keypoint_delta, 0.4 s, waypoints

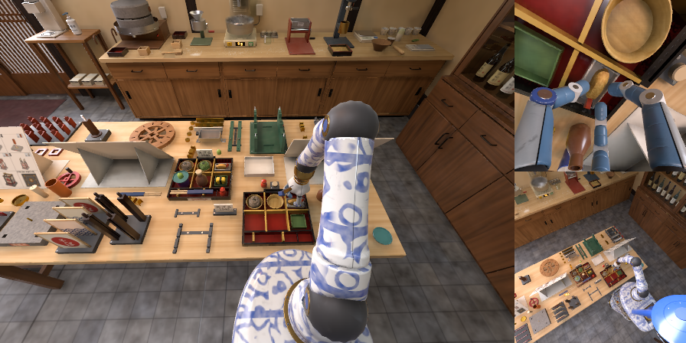R 169 772 481, -1 100 6, -2 -6 100, 28, tips 0 -25 147, 17 10 145, -17 11 145. Base. Camera 825, 0 77 63, 100 0 0

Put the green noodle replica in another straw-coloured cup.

R500476500500500495500499504t500500500i503502501m497501501
